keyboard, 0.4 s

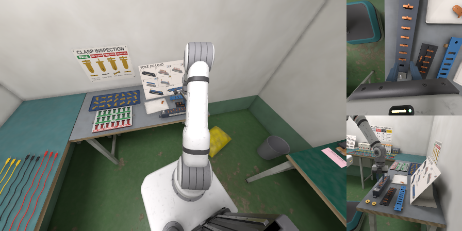R 97 669 674, 0 100 0, -41 0 91, 30. Camera 766, 0 77 64, 100 0 0

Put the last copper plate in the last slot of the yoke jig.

> a29 r3 w18 q34 l1
